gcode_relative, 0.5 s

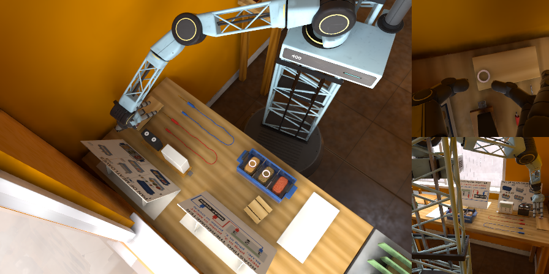R 504 -728 65, -22 -27 -94, -87 49 6, 43, tips 0 -34 158, 30 124 157, 0 32 160, -30 123 159. Base. Camera 950 11 1526, -33 -22 -92, -43 90 -6

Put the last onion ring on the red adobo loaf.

G91 G1 X-15.7 Y0.1 Z-24.3 A0.1 B0.0 C-0.5 S43.5
